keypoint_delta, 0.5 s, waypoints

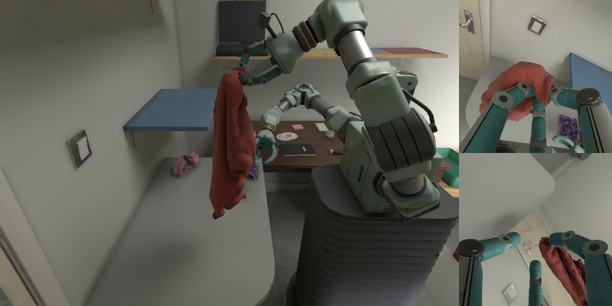R 115 556 943, -28 45 -85, 29 -80 -52, 44, tips 0 -31 145, 25 15 145, -26 15 145. L 28 150 640, -80 58 16, -39 -71 59, 6, tips 0 17 143, 9 2 147, -7 3 147. Base. Camera 1543, -1 48 88, 100 2 0

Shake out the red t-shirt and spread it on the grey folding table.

R490513449453475507487481498t500497502i504502502m496502502 L492516515484486479507514462t500485492i465513472m534513472 B500500500
